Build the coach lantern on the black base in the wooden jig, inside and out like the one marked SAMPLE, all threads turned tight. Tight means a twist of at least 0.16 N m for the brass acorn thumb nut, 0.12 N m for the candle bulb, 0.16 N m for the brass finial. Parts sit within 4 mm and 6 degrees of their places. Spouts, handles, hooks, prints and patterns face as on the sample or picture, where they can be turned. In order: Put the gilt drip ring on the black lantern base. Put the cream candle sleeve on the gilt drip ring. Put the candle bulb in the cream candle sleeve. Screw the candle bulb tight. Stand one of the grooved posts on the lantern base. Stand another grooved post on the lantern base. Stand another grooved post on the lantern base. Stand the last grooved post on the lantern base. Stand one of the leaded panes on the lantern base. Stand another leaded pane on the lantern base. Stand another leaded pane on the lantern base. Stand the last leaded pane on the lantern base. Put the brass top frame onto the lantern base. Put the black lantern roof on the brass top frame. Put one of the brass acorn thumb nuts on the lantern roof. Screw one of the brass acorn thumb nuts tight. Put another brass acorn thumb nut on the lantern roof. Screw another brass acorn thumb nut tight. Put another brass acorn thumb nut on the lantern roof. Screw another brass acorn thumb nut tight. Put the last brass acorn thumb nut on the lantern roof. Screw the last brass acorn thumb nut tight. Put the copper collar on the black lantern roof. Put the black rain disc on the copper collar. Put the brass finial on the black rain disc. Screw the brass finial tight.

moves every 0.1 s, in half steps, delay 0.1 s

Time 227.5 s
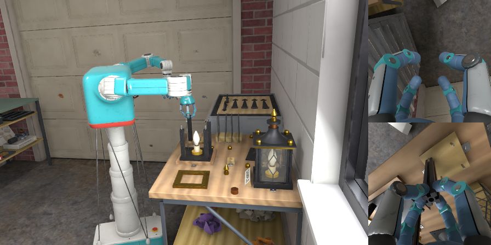C517 R499621661502600499600498498014t500490620i515500623m500518624r487500622e486562591 L467607741500600500405500468041t500527623i526500623m500473623r473500623e429549804

hold
R462496519502486506500
R457496520502484506500
R456496521t500520485m500457465r536500469
R460496520
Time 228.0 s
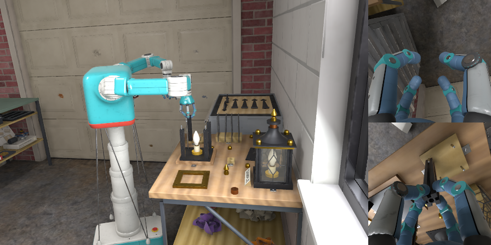C517 R499621661502600499600498503015t500492619i515500623m500521625r487500622e486562591 L467607740500600500405500468041t500527623i526500623m500473623r473500623e429549804

Rt500512490i472500475m500449461r532500471
Rr531500472
hold
R469498526504490505500
R464498525
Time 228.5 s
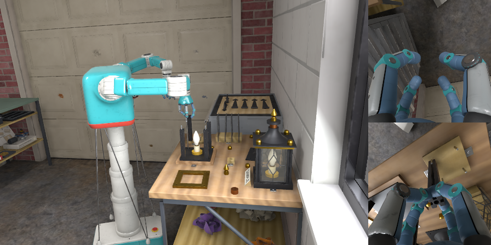C517 R497621661502600498600498504016t500497616i506500619m500527626r491500620e486561591 L466607740500600500405500468041t500527623i526500623m500473623r473500623e429549804

R459498526505488506500
R457498525e501500512
R457498525503490508500
Rr530500473
hold
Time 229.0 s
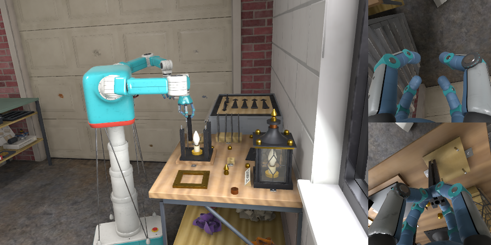C517 R497621660503600498600497507017t500497616i506500619m500528627r493500620e486560591 L467607740500600500405500468041t500527623i526500623m500473623r473500623e429549804

R491494504499500498500
hold
hold
hold
hold
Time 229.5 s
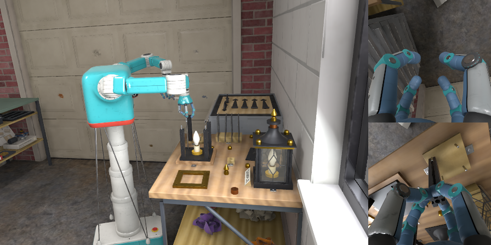C517 R497621660505600497600495506016t500497616i507500619m500526626r493500620e486560591 L466607741500600500405500468041t500527623i526500623m500473623r473500623e429549804

Rt500508494i478500484m500453468r523500481
Rt500488500i509500502m500486495r493500500
Rm500512501
Rt500487501i508500501m500513501r493500500
Rt500484502i509500501m500513500r493500499
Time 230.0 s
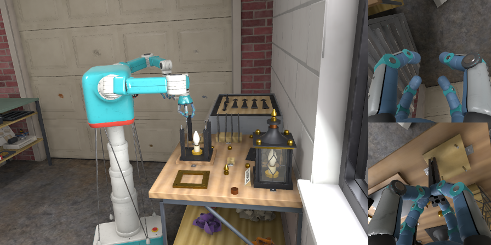C517 R497620660505600497600495506026t500490616i511500620m500529627r490500619e486560591 L466607741500600500405500468041t500527623i526500623m500473623r473500623e429549804

Rt500488502i511500502m500512499r493500499
Ri512500502m500511498r492500499
Rt500492503i512500502m500504498r488500502
Rt500492504m500500498r487500504
Rt500492504m500497498
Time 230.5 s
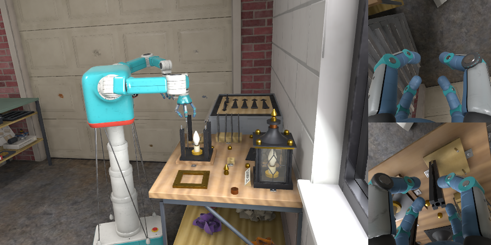C517 R496620661504600498600496507060t500474619i525500622m500547626r480500619e486560591 L466607741500600500405500468041t500527623i526500623m500473623r473500623e429549804

Rt500494503m500497498r495500503
hold
R500498500500502500500t500498501
R498496501501510502500
R500496503501518502500t500499500
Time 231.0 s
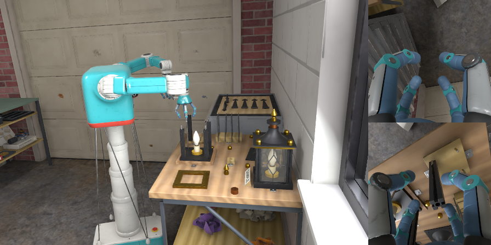C517 R496620661504600498600496507064t500465623i530500623m500543624r470500623e486560591 L466607741500600500405500468041t500527623i526500623m500473623r473500623e429549803

R500496503503528500500
R501496502504534502500
R501494502502536503500
R501494502502536503500
R500496503502532503500
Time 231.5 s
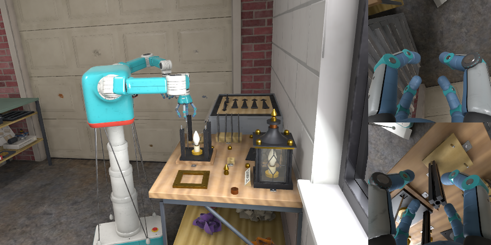C517 R496620662501600499598498481065t500464623i530500623m500542623r470500623e486560591 L466607741500600500405500468041t500527623i526500623m500473623r473500623e429549803

R500496503501524502500
R500496503500512500500
R498496501500504500500
hold
hold
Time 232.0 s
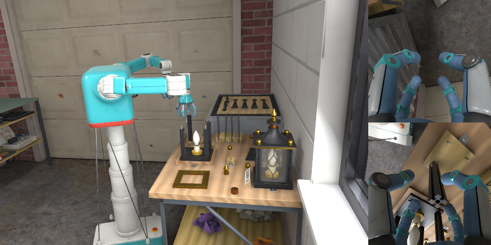C517 R496620663500600500593500464065t500464623i530500623m500542623r470500623e486561592 L466607741500600500405500468041t500527623i526500623m500473623r473500623e429549804

Rt500508500i492500500m500496500r509500500
Ri493500502r507500502
Ri493500502r507500502
Ri493500501r507500501
Ri493500501r507500501
Ri493500501r508500501
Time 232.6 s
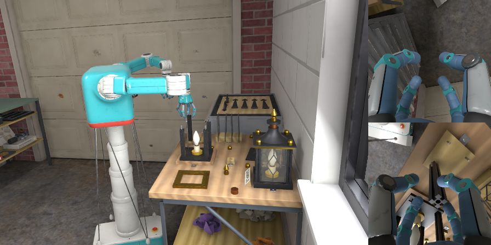C517 R496620662500600500593500464054t500471623i523500625m500539624r478500625e486561591 L466607741500600500405500468041t500527623i526500623m500473623r473500623e429549804

Ri492500500r509500500
Ri490500498r511500498
Ri490500497r509500497
hold
hold
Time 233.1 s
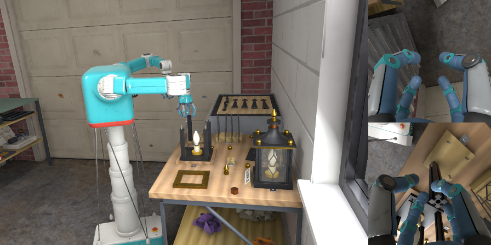C517 R496620662500600500593500464054t500472623i511500624m500539624r490500625e486561591 L466607741500600500405500468041t500527623i526500623m500473623r473500623e429549804

L502502493496490501500
L508506487492480503500
L509508483489474506500
L512506483486470508500
L511506484486466508500
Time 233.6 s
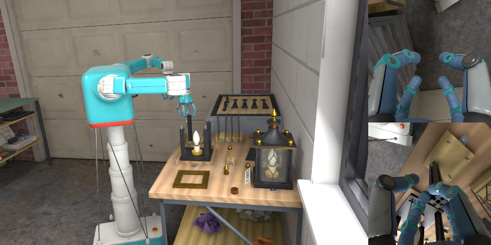C517 R496620662500600500593500464054t500472623i507500623m500539624r493500623e486561591 L467608738498600495410496456041t500527623i526500623m500473623r473500623e430551803

L509508483487466510500
L509508483487466510500
L511506484487468510500
L511508484487468512500
L509508483488468514500
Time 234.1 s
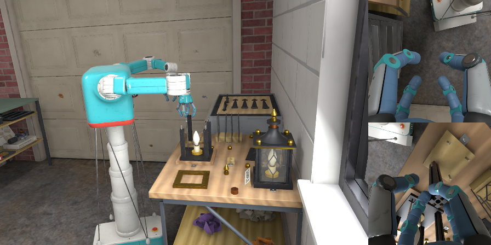C517 R496620662500600500593500464054t500472623i507500623m500539624r493500623e486561591 L471611734492598481429482432041t500527623i526500623m500473623r473500623e431554802

L509508483488468514500
L509508483488468514500
L511508484489468516500
L511508484491468517500
L509508483491468517500
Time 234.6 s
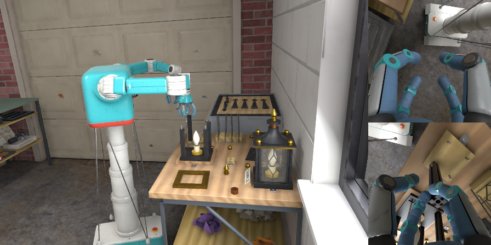C517 R496620662500600500593500464054t500472623i507500623m500539624r493500623e486561591 L474613729486594468455465418041t500527623i526500623m500473623r473500623e433559801

L509508483491470517500e506510495
L509508483492470519500e506508495
L511506484492470519500
L511508484490470520500
L511508484491472522500
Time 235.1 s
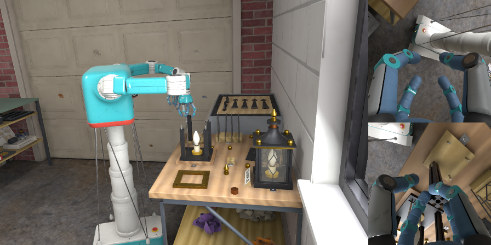C517 R496619662500600500593500464054t500472623i507500623m500539624r493500623e486561591 L477616724482588455487453413041t500527623i526500623m500473623r473500623e435562800

L509508483493472523500
L509508483493472523500
L509508483493474523500
L511508484494474525500
L509508483494474525500
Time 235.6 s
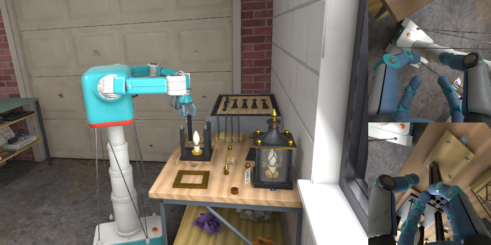C517 R496620662500600500593500464054t500472623i507500623m500539624r493500623e486561591 L480619719477579444521447418041t500527623i526500623m500473623r473500623e438567797

L509508483494474525500
L509508483495476526500
L509508483493476528500
L509508483493476528500
L511508484495478529500
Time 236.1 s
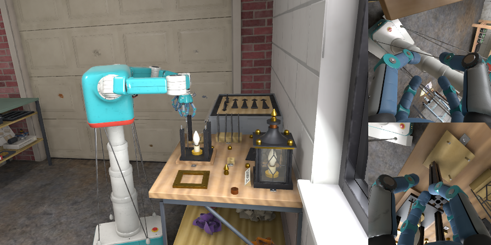C517 R496620662500600500593500464054t500472623i507500623m500539624r493500623e486561591 L483621715472569433552452429041t500527623i526500623m500473623r473500623e440572794

L511508484495478529500
L509508483496478528500
L509508483497480530500
L509508483496482531500
L509508483494482532500
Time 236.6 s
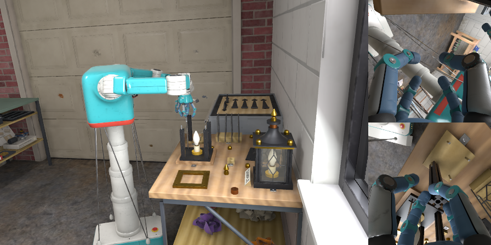C517 R496620662500600500593500464054t500472623i507500623m500539624r493500623e486561591 L486624710469558425576468444041t500527623i526500623m500473623r473500623e443577789

L509508483497482532500
L509508483497482532500
L509508483497484532500
L508508484498488527500
L509508483497490520500
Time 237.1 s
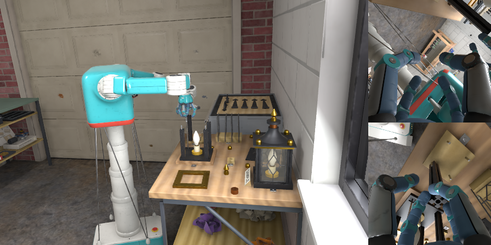C517 R496620662500600500593500464054t500472623i507500623m500539624r493500623e486561591 L489627705466545418590492458041t500527623i526500623m500473623r473500623e446583783

L509506478498494511500
L508504471
L511504462
L513504458
L513506458
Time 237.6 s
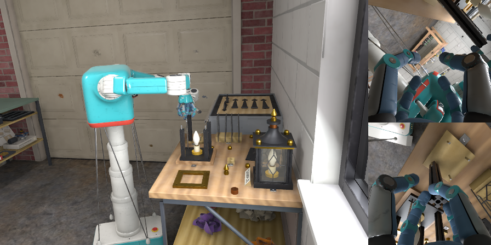C517 R496620662500600500593500464054t500472623i507500623m500539624r493500623e486561591 L492629698465541415593500462041t500527623i526500623m500473623r473500623e449586777

L513506458
L513506455
L513504455
L515506456
L513506458
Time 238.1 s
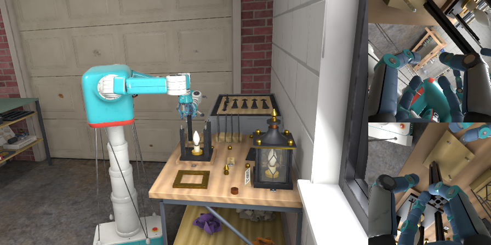C517 R496620662500600500593500464054t500472623i507500623m500539624r493500623e486561591 L496631687465541416593500462041t500527623i526500623m500473623r473500623e454588765

L509504463
L507502472
L503500485
hold
hold
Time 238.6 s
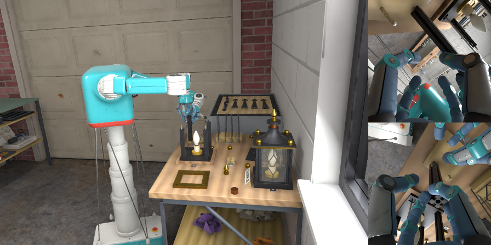C517 R496620662500600500593500464054t500472623i507500623m500539624r493500623e486561591 L499633678465541416593500462041t500527623i526500623m500473623r473500623e456589756

hold
Lr491500501
Lr490500502
Lr490500502
Lr490500501
Lr490500501
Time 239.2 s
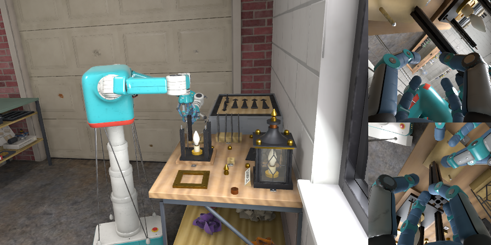C517 R496620662500600500593500464054t500472623i507500623m500539624r493500623e486561591 L499633678466541416593500462041t500527623i526500623m500473623r464500624e456589756

Lr490500500
Lr490500500
Lr490500499
Lr490500499
Lr490500499
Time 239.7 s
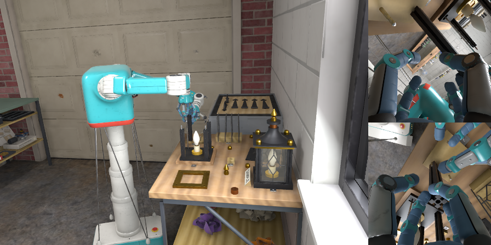C517 R496620662500600500593500464054t500472623i507500623m500539624r493500623e486561591 L499633678466541416593500462041t500527623i526500623m500473623r451500625e456589756

Lr490500498
Lr490500498
Lr502500499
Lr504500500
hold
